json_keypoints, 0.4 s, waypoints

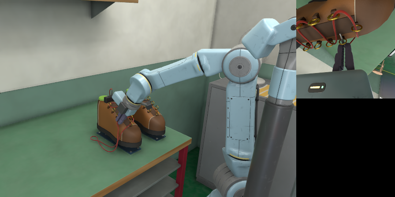R 482 146 135, 47 15 -87, -88 -1 -48, 5. Base. Camera -193 708 563, 64 -68 -36, -71 -70 5
{"arm": {"points": [425.0, 127.9, 238.9, 492.7, 146.1, 140.8, 471.2, 146.0, 129.0]}, "base": [0.0, 0.0, 0.000]}

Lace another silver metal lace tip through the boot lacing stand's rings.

{"arm": {"points": [425.8, 124.1, 238.1, 491.5, 142.4, 138.9, 473.8, 142.2, 129.2]}, "base": [0.0, -0.1, 0.000]}
